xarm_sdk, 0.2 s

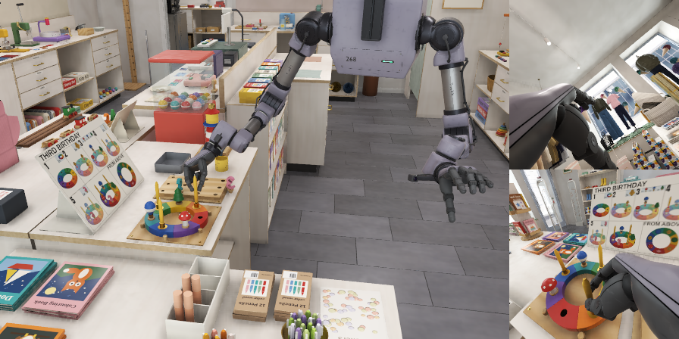R 477 -472 94, 56 32 -76, 40 -91 -9, 1, tips 15 35 124, 21 58 126, 5 44 69, -11 41 62, -27 39 56. L 602 333 269, 84 29 -45, -42 -16 -89, 96, tips 15 12 123, 26 -105 124, 5 -106 125, -16 -106 122, -40 -102 103. Base. Camera 1654 290 779, -83 -38 -41, -42 91 -1
right.set_servo_cartesian([477.2, -471.8, 93.7, -173.1, -39.6, 19.4])
right.set_gripper_position(5)
right.move_thumb(14.8, 34.9, 124.1)
right.move_index(21.3, 57.6, 125.8)
right.move_middle(5.0, 43.5, 69.2)
right.move_ring(-11.5, 41.1, 61.7)
right.move_little(-27.3, 38.6, 56.1)
left.set_servo_cartesian([601.6, 333.4, 269.4, -116.8, -0.8, -70.3])
left.set_gripper_position(850)
left.move_thumb(15.0, 12.0, 123.1)
left.move_index(25.9, -105.4, 124.4)
left.move_middle(5.0, -106.2, 125.3)
left.move_ring(-16.1, -106.3, 121.7)
left.move_little(-39.7, -102.0, 103.2)
base.move(0.0, 0.0, 0.0)

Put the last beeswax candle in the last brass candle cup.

right.set_servo_cartesian([477.2, -472.0, 88.1, -173.2, -39.7, 19.4])
right.move_thumb(15.9, 39.0, 123.1)
right.move_index(21.4, 54.5, 124.3)
right.move_middle(5.0, 43.5, 69.4)
right.move_ring(-11.4, 41.1, 61.6)
right.move_little(-27.1, 38.2, 56.5)
left.set_servo_cartesian([601.7, 333.3, 269.4, -116.8, -0.8, -70.3])
base.move(-0.1, -0.1, 0.0)
